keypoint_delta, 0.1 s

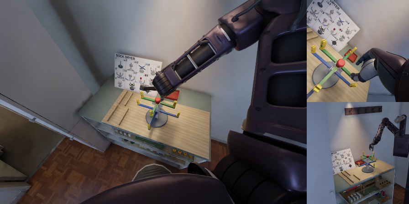R 50 393 332, 0 100 2, 26 -2 96, 16, tips 13 20 105, 13 60 106, 5 37 62, -8 34 56, -18 33 50. Base. Camera 713, 0 80 60, 100 0 0

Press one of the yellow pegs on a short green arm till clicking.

R549520503498499504492499496t500499500i500498500m501500500r499500500l500499500 B500500500
